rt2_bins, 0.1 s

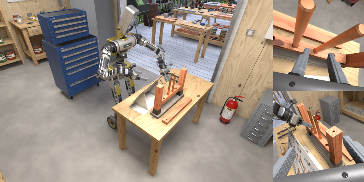R 546 -256 1145, 39 83 -40, 91 -42 0, 100. L 612 46 991, 63 -15 -76, 3 -97 22, 38. Base. Camera 1294 -1167 1860, -54 60 -59, 73 68 2

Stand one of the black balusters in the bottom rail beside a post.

0 128 128 128 128 128 128 23 124 142 117 104 136 129 168 128 128 128
